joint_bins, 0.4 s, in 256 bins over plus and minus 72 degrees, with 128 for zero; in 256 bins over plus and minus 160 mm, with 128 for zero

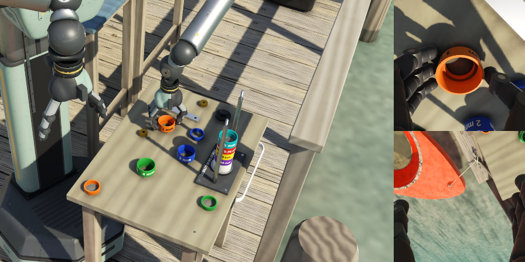R joints -40 141 55 108 -79 35 60, 497 -244 433, 0 0 -100, 0 100 0, 126, tips 0 -75 145, 23 74 147, 0 74 147, -23 74 147. L joints 81 47 -125 123 -56 -28 34, 331 231 30, 1 1 -100, 58 81 1, 57, tips 0 39 145, 23 -35 147, 0 -36 147, -23 -35 146. Torso joints 793. Base. Camera 1297 -751 1334, -46 55 -70, 69 72 11

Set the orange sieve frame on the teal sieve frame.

128 128 128 128 128 128 128 255 128 128 128 128 128 128 128 128 128 128 128 128 128 128 128 128 128 128 128 77 128 118 126 128 134 127 128 135 127 128 134 127 128 128 128 128
